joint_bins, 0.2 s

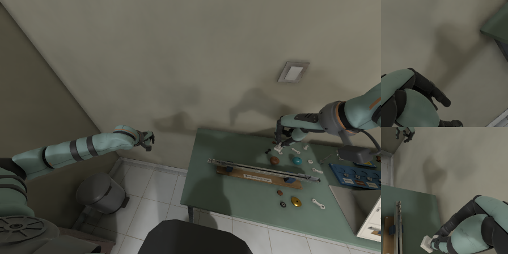R joints 72 84 -42 137 114 -85 55, 371 -182 364, 2 -9 -100, 74 67 -5, 0, tips 12 34 105, 14 45 106, 6 37 53. L joints 29 72 -41 123 56 -74 85, 445 288 135, 2 -3 -100, -100 -3 -2, 13, tips 12 -21 104, 13 -58 105, 5 -37 62. Torso joints 295. Base. Head 11 41. Camera 114 16 645, 68 15 -71, 20 -98 -2

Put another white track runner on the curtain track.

153 89 96 123 98 99 197 0 128 128 128 128 128 128 128 128 128 117 152 136 119 137 159 103 43 128 128 128 128 128 128 128 128 128 128 128 128 128 128 128
